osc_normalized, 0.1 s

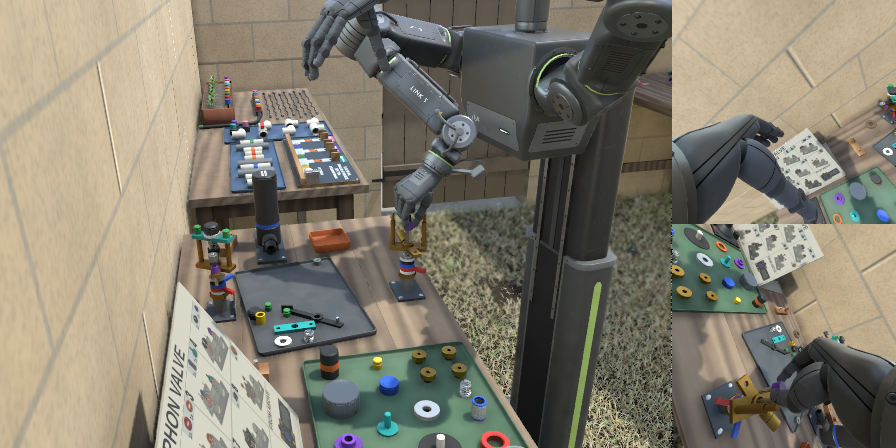R 324 56 1018, 7 -20 -98, 95 30 0, 2, tips 13 29 104, 13 50 105, 5 37 55, -9 36 49, -18 34 44. L 542 341 1389, 0 0 -100, -100 0 0, 81, tips 13 10 103, 18 -89 104, 3 -90 105, -11 -90 102, -24 -88 86. Base. Camera 785 1095 1522, -26 -88 -40, -96 29 -3

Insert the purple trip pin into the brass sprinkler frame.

[-0.009, 0.025, -0.008, -0.003, -0.013, 0.014, 1.00, 0.000, 0.000, 0.000, 0.000, 0.000, 0.000, 0.000, 0.000, 0.000, 0.000, 0.000, 0.000, 0.000, 0.000, 0.000, 0.000, 0.000, 0.000, 0.000, 0.000, 0.000, -1.00, 0.000, 0.000, 0.000, 0.000, 0.000, 0.000, 0.000, 0.000, 0.000, 0.000, 0.000, 0.000, 0.000, 0.000, 0.000, 0.000, 0.000, 0.000]
